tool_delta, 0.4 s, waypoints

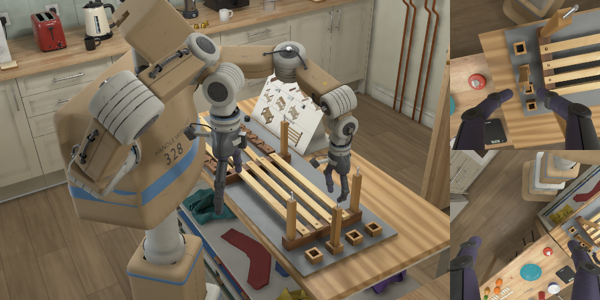R -23 635 873, 0 100 0, 29 0 96, 126, tips 0 -74 146, 0 74 147. L 281 923 1212, -1 100 0, -33 0 94, 35, tips 0 26 146, 0 -26 146. Base. Camera 1161, -3 53 85, 100 5 0

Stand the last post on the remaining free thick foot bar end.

R500501500i500500500 L489497501500499483501t500500500i500500500 B500500500
